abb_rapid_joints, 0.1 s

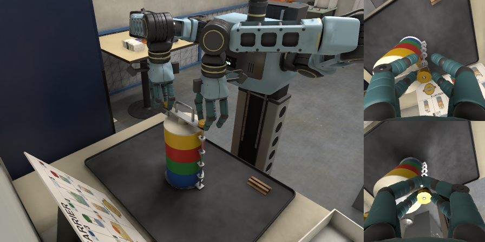R joints 102 16 -84 82 -80 100 4, 476 -16 257, 0 1 -100, -45 -90 0, 0, tips 19 -8 126, 19 2 124, -19 17 130, -19 -18 131. L joints 127 40 -112 105 -63 86 122, 443 146 257, 0 0 -100, 45 89 0, 19, tips 19 18 131, 19 -17 130, -19 -20 131, -19 20 132. Torso joints 673. Base. Camera 891 513 629, -57 -61 -55, -73 69 0
T_ROB_R: MoveAbsJ [101.8,15.8,-84.1,82.4,-79.8,100.0,4.5], vmax, fine, tool0;
T_ROB_R: g_MoveTo 0.0;
T_ROB_R: Set_thumb [18.7,-7.9,126.0];
T_ROB_R: Set_index [18.6,2.0,124.1];
T_ROB_R: Set_middle [-18.6,17.2,130.1];
T_ROB_R: Set_ring [-18.6,-18.2,130.7];
T_ROB_L: MoveAbsJ [126.8,39.7,-112.5,105.0,-63.0,85.8,122.2], vmax, fine, tool0;
T_ROB_L: g_MoveTo 18.6;
T_ROB_L: Set_thumb [18.6,18.1,131.2];
T_ROB_L: Set_index [18.6,-16.7,130.4];
T_ROB_L: Set_middle [-18.6,-20.1,131.5];
T_ROB_L: Set_ring [-18.6,19.7,131.7];
Set_torso [672.6];
Set_base [0.0,0.0,0.0];

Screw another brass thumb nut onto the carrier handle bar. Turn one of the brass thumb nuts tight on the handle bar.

T_ROB_R: MoveAbsJ [102.0,16.2,-84.3,82.9,-79.5,99.9,10.9], vmax, fine, tool0;
T_ROB_R: g_MoveTo 22.9;
T_ROB_R: Set_thumb [18.7,-19.3,131.0];
T_ROB_R: Set_index [18.6,19.4,130.7];
T_ROB_R: Set_middle [-18.6,18.2,131.1];
T_ROB_R: Set_ring [-18.6,-18.3,131.7];
T_ROB_L: MoveAbsJ [126.0,40.1,-111.8,104.7,-63.5,86.2,115.7], vmax, fine, tool0;
T_ROB_L: g_MoveTo 20.2;
T_ROB_L: Set_thumb [18.6,18.7,131.2];
T_ROB_L: Set_index [18.6,-17.9,130.8];
T_ROB_L: Set_middle [-18.6,-16.6,131.2];
T_ROB_L: Set_ring [-18.6,17.9,131.2];
Set_base [-0.1,0.0,0.0];
